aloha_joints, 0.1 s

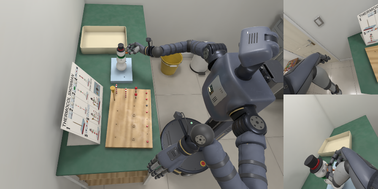R joints -2 55 -1 122 -3 -70 145, 552 -458 198, 92 9 -38, 6 -99 -10, 1, tips 18 35 106, 19 57 108, 7 44 65, -10 42 57, -22 41 52. L joints 96 69 -65 124 73 -105 70, 462 316 349, 0 0 -100, -92 -38 0, 96, tips 15 12 123, 21 -106 124, 4 -106 125, -13 -107 122, -28 -104 102. Torso joints 691. Base. Camera 619 469 1090, -12 -53 -84, -99 11 7
[1.673, 1.198, -1.127, 2.170, 1.266, -1.826, 1.222, 1.00, 0.015, 0.012, 0.123, 0.021, -0.106, 0.124, 0.004, -0.106, 0.125, -0.013, -0.107, 0.122, -0.028, -0.104, 0.102, -0.032, 0.951, -0.026, 2.123, -0.056, -1.227, 2.534, 0.01, 0.018, 0.035, 0.106, 0.019, 0.057, 0.108, 0.007, 0.044, 0.065, -0.010, 0.042, 0.057, -0.022, 0.041, 0.052, 0.691, 0.000, 0.000, 0.000]

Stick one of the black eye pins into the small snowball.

[1.673, 1.198, -1.127, 2.170, 1.266, -1.826, 1.222, 1.00, 0.015, 0.012, 0.123, 0.021, -0.106, 0.124, 0.004, -0.106, 0.125, -0.013, -0.107, 0.122, -0.028, -0.104, 0.102, -0.033, 0.950, -0.020, 2.124, -0.048, -1.225, 2.536, 0.00, 0.018, 0.036, 0.105, 0.020, 0.053, 0.106, 0.007, 0.044, 0.065, -0.010, 0.042, 0.058, -0.021, 0.040, 0.053, 0.691, 0.000, 0.000, 0.000]
